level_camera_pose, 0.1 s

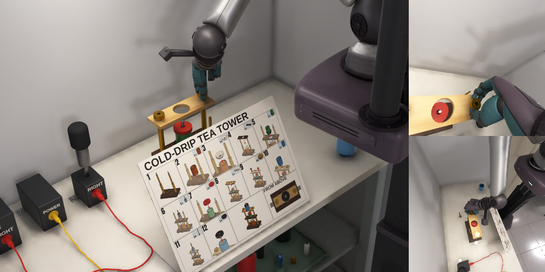R -48 901 1426, 0 100 0, -10 0 99, 19, tips 14 29 124, 24 63 125, 6 64 125, -10 41 57, -21 40 52. Base. Camera 1170, -3 59 81, 100 5 0
R488725607500600500490500599019t500500500i500500500m500500500r500500500l500500500 B500500500

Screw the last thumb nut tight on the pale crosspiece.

R488725607500600500490500599004t502510497i499496499m500495498r499501499
